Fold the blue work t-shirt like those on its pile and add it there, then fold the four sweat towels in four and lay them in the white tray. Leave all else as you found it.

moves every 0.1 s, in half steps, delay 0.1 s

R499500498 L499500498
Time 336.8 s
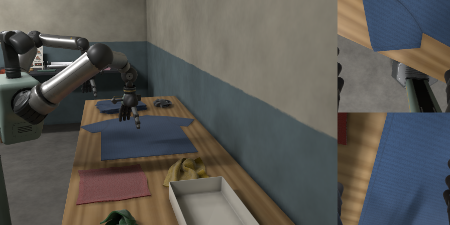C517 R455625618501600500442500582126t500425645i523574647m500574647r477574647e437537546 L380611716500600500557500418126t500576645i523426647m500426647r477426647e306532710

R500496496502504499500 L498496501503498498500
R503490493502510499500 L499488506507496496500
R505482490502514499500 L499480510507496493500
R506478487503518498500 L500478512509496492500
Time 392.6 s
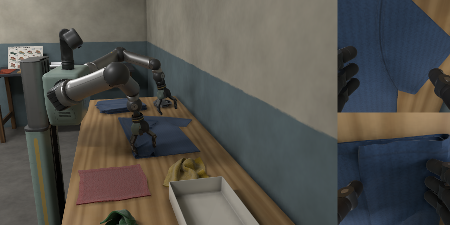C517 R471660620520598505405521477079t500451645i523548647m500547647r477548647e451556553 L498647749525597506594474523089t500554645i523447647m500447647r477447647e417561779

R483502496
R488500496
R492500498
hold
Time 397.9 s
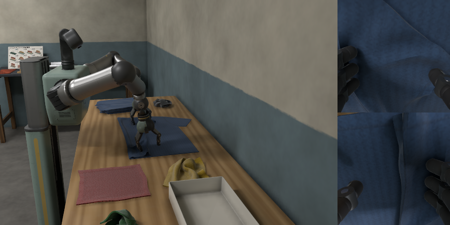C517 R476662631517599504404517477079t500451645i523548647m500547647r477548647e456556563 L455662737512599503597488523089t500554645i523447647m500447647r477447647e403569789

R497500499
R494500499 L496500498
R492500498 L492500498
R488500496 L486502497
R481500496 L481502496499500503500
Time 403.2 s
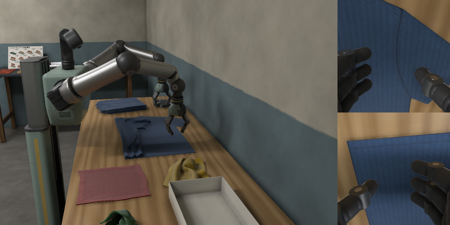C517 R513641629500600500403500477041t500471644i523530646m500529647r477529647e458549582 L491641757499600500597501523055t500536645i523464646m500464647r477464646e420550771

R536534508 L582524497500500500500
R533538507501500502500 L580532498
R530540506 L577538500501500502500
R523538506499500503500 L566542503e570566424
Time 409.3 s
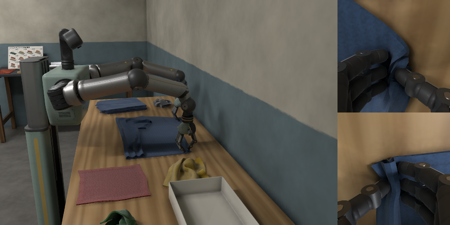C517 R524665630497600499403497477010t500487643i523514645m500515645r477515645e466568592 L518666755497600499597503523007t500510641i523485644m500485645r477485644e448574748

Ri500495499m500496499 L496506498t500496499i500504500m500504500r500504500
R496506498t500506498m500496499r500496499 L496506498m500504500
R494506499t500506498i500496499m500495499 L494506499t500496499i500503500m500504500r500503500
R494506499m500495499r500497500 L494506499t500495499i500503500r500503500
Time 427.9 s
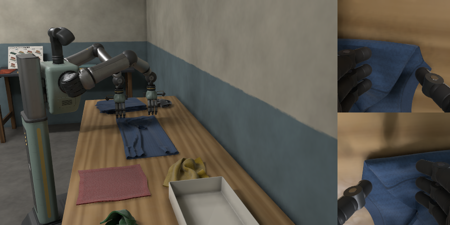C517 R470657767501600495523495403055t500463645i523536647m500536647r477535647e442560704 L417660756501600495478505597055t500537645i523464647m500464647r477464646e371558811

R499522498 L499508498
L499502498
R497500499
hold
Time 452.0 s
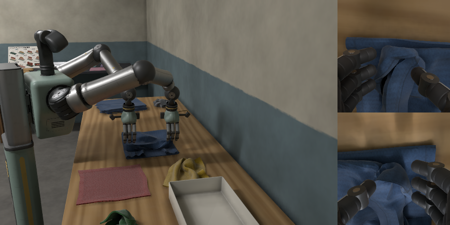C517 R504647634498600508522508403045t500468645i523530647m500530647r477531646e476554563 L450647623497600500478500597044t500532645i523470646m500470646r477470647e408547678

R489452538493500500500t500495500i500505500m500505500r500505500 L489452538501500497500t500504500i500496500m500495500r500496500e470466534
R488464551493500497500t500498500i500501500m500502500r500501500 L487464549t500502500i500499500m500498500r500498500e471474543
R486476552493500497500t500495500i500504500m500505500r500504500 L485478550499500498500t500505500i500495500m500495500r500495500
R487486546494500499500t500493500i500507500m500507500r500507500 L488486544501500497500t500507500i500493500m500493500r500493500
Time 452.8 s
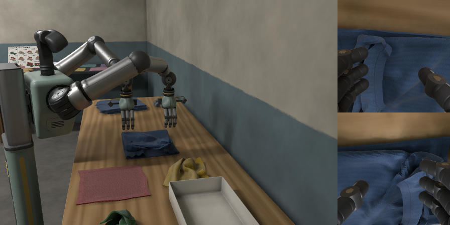C517 R501635648499600500522500402065t500458645i523541647m500541647r477541646e470547582 L446635637500600500478500598065t500542645i523460646m500459646r477459647e399539690

hold
hold
R492500498499500498500t500497500i500503500m500504500r500503500 L488500515t500502500i500498500m500499500r500499500
R483500496496500498500t500494500i500506500m500506500r500506500 L476500532
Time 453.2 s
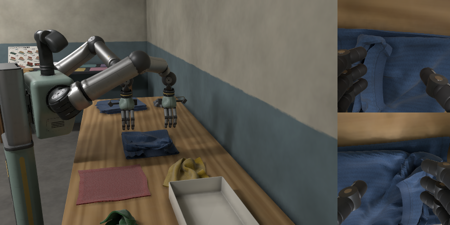C517 R501635648500600500522500402068t500456645i523542647m500542647r477542646e470547582 L446635637500600500478500598067t500543645i523459646m500458646r477458647e399539690

R475498495493500497500m500506500 L464502547r500499500
R468500495492500498500 L459504558
R461504492489500498500e488486515 L458504560e460496557
R457506489486500497500e481478519 L460504557e461494549
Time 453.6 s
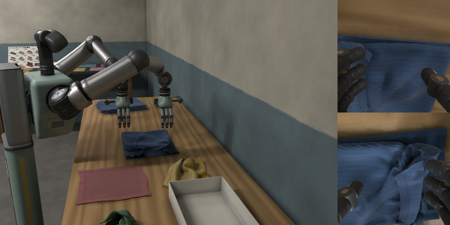C517 R495635647501600495522495403079t500451645i523547647m500548647r477547646e469546582 L439636648500600500478500598069t500545645i523457646m500458646r477458647e393538700

R459506488486500497500e483482521 L464504552e464498544
R462508489486500497500e487490520 L469506548e467502541
R464512488486500497500e485490524 L474508545e469504537
R465512490486500497500e479484526 L482508545e474506534
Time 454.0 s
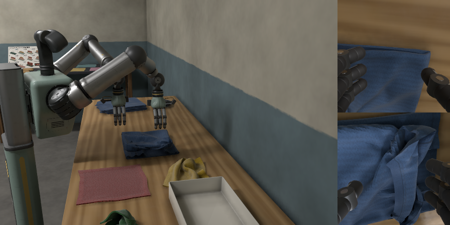C517 R487637644504599484522484404079t500451645i523547647m500548647r477547646e466543587 L432637660500600500478500598069t500545645i523457646m500458646r477458647e385538710

R466514488486500497500e481488526 L498510552e478508529
R471514488488500496500 L515512557e485508521
R475516487487500499500 L523510550
R475518487487498499500 L520508535500500500500
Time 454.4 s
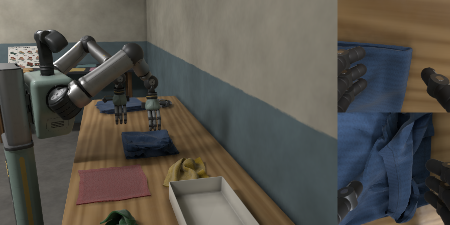C517 R480640641506597475521474406079t500451645i523547647m500548647r477547646e462540592 L433639671500600500478500598069t500545645i523457646m500458646r477458647e380539717

R478518488489500498500 L512504518
R480518487491500497500e487500525
R484526486
R486534485497500499500
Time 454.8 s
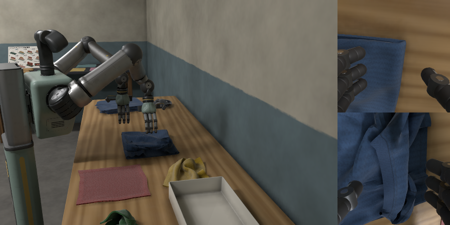C517 R476644639508594467521466408079t500451645i523547647m500548647r477547646e460541597 L435640675500600500478500598069t500545645i523457646m500458646r477458647e380541718

R490542485
R492542484
R494532483
R494522480
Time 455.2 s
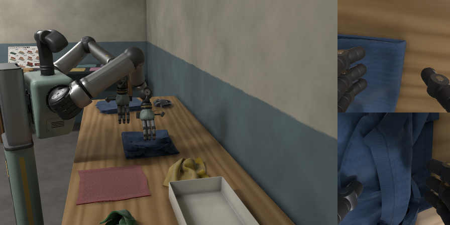C517 R474653636508594466521465408079t500451645i523547647m500548647r477547646e462545598 L435640675500600500478500598069t500545645i523457646m500458646r477458647e380541718

R498512475
R503504467
R508500461
R509500459
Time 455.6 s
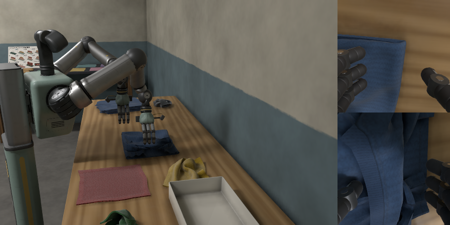C517 R475655630508594467521466408079t500451645i523547647m500548647r477547646e465546594 L435640675500600500478500598069t500545645i523457646m500458646r477458647e380541718

R508496461
R508490464
R506486465
R506484465
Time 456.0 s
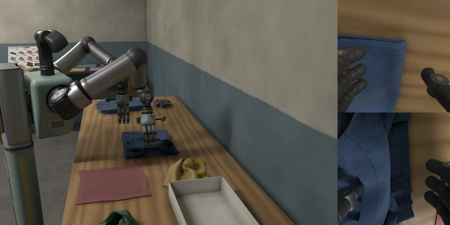C517 R477654621508594467521466408079t500451645i523547647m500548647r477547646e467544586 L435640675500600500478500598069t500545645i523457646m500458646r477458647e380541718

R506484465e497482469
R506486465
R506486465 L497500499
R507488462
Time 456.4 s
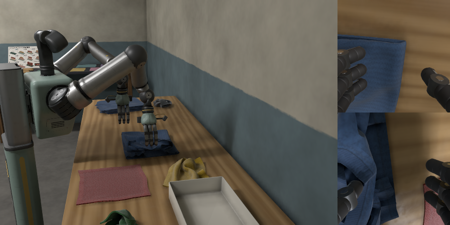C517 R478651614508594467521466408079t500451645i523547647m500548647r477547646e467541578 L435640675500600500478500598069t500545645i523457646m500458646r477458647e380541718

R507492462
R506496465
R506500465
R505504463
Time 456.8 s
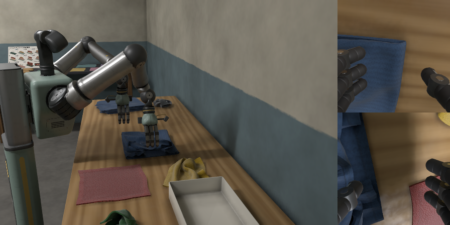C517 R480649606508594467521466408079t500451645i523547647m500548647r477547646e467540571 L435640675500600500478500598069t500545645i523457646m500458646r477458647e380541718

R506508465
R506512465
R507512462
R508512464
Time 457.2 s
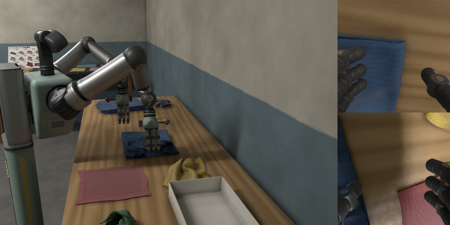C517 R482651598508594467521466408079t500451645i523547647m500548647r477547646e468541564 L435640675500600500478500598069t500545645i523457646m500458646r477458647e380541718

R505512463
R507514462e501504473
R508512464e500502474
R506508465
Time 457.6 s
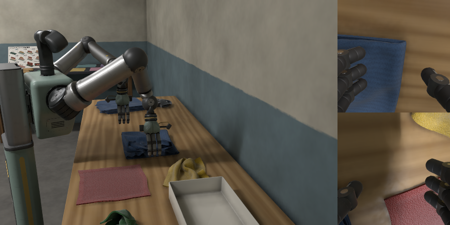C517 R484654590508594467521466408079t500451645i523547647m500548647r477547646e469542557 L435640675500600500478500598069t500545645i523457646m500458646r477458647e380541718

R505500468
R503492472
R502484477
R502478482
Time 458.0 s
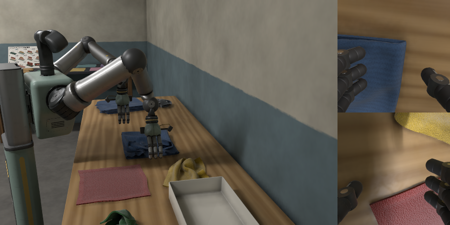C517 R485653583508594467521466408079t500451645i523547647m500548647r477548646e469542551 L435640675500600500478500598069t500545645i523457646m500458646r477458647e380541718

R501480487
R500484493
R500492496
hold
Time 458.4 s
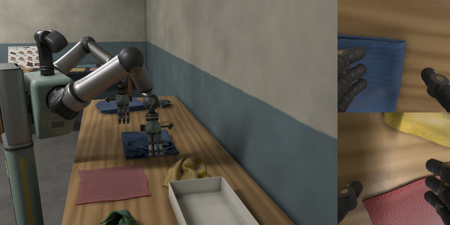C517 R486649581508594467521466408079t500451645i523547647m500548647r477548646e467540547 L435640675500600500478500598069t500545645i523457646m500458646r477458647e380541718

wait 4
L499500498
hold
hold
hold
R502488506503500501500t500505500i500496500m500497500r500496500
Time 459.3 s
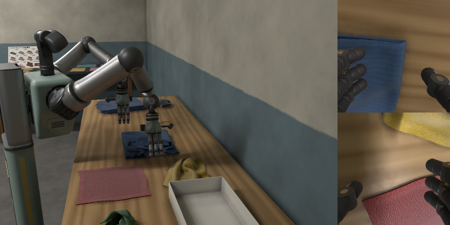C517 R486650581508594466521465408079t500451645i523547647m500548647r477548646e467540547 L435640674500600500478500598069t500545645i523457646m500458646r477458647e380541718

R507474515506500501500t500508500i500493500m500493500r500492500
R511460524506500501500t500511500i500490500m500490500r500490500
R513454535506500501500t500510500i500489500m500489500r500489500
R517460551508500502500i500494500m500493500r500494500
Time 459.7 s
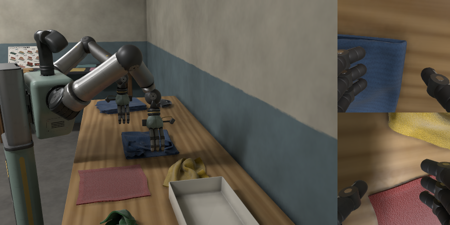C517 R488643585507595470521469407064t500459645i523540647m500540647r477540646e465538546 L435640674500600500478500598069t500545645i523457646m500458646r477458647e380541718

R520470563508500502500m500498500
R519484573507500503500t500501500i500499500m500499500
R516492580506500501500t500503500i500496500m500496500r500496500
R514496577506500501500i500498500m500498500r500499500
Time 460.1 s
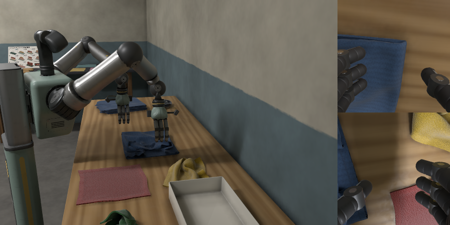C517 R492638600505597475522475406055t500463645i523535647m500536647r477535646e465536554 L435640674500600500478500598069t500545645i523457646m500458646r477458647e380541718

R510498567504500500500t500510498i500495499m500495499r500495499
R507500551504500500500t500502500i500498500m500498500r500498500
R502500537t500503500i500498500m500498500r500498500
R501500521t500508499i500495500m500495500r500495500
